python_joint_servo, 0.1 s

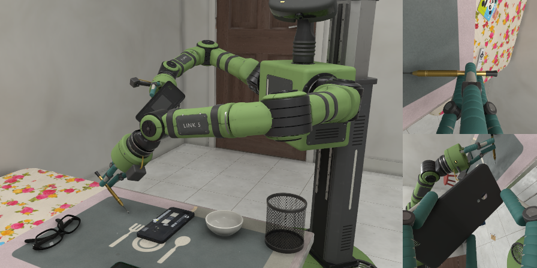R joints 130 67 -132 122 -19 21 -25, 473 -97 208, 35 86 -36, 61 -50 -61, 86. L joints 96 40 -104 87 94 -35 121, 640 87 73, 49 -51 -71, 79 -10 61, 12. Torso joints 392. Camera 683 1007 446, -29 -92 -27, -95 30 0
right.servo_j([2.268, 1.161, -2.301, 2.126, -0.336, 0.360, -0.432])
right.gripper.move(0.086)
left.servo_j([1.673, 0.691, -1.819, 1.527, 1.639, -0.611, 2.120])
left.gripper.move(0.012)
torso.move(0.392)

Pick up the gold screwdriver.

right.servo_j([2.269, 1.161, -2.303, 2.128, -0.337, 0.358, -0.431])
right.gripper.move(0.084)
left.servo_j([1.685, 0.700, -1.813, 1.537, 1.649, -0.626, 2.118])
left.gripper.move(0.007)
